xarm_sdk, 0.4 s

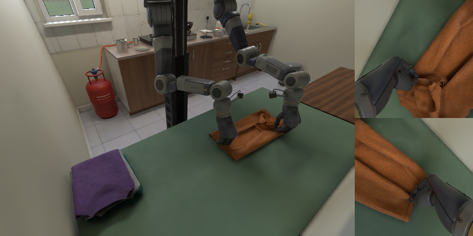R 511 -166 823, -30 2 -95, 95 -9 -30, 0, tips 15 38 126, 21 50 126, 4 53 126, -13 47 122, -28 49 109. L 610 91 831, -38 16 -91, -85 34 41, 0, tips 15 -44 122, 20 -54 125, 4 -53 124, -13 -50 122, -27 -52 109. Base. Camera 829 -627 1354, -66 44 -61, 57 82 -2
right.set_servo_cartesian([510.7, -166.4, 823.1, -162.6, 0.1, 84.9])
right.set_gripper_position(0)
right.move_thumb(14.5, 38.0, 125.8)
right.move_index(21.5, 50.3, 125.6)
right.move_middle(4.3, 52.6, 125.7)
right.move_ring(-12.9, 47.4, 121.8)
right.move_little(-28.0, 49.4, 109.5)
left.set_servo_cartesian([609.9, 90.7, 831.5, 155.7, 0.2, -112.0])
left.set_gripper_position(0)
left.move_thumb(14.6, -43.7, 122.2)
left.move_index(20.4, -53.9, 125.2)
left.move_middle(3.8, -53.1, 124.0)
left.move_ring(-12.5, -49.7, 121.8)
left.move_little(-27.3, -51.7, 109.3)
base.move(0.0, 0.0, 0.0)

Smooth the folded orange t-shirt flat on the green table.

right.set_gripper_position(128)
right.move_thumb(15.3, 32.0, 123.5)
right.move_index(20.7, 64.5, 124.5)
right.move_middle(4.3, 60.8, 125.4)
right.move_ring(-12.9, 61.1, 122.1)
right.move_little(-27.9, 63.2, 109.3)
left.set_servo_cartesian([609.9, 90.8, 831.5, 155.7, 0.2, -112.0])
left.set_gripper_position(124)
left.move_thumb(14.8, -31.4, 124.7)
left.move_index(20.9, -61.2, 125.1)
left.move_middle(3.8, -60.1, 125.0)
left.move_ring(-12.5, -60.7, 121.7)
left.move_little(-27.9, -62.9, 109.3)
base.move(-0.1, 0.0, 0.0)
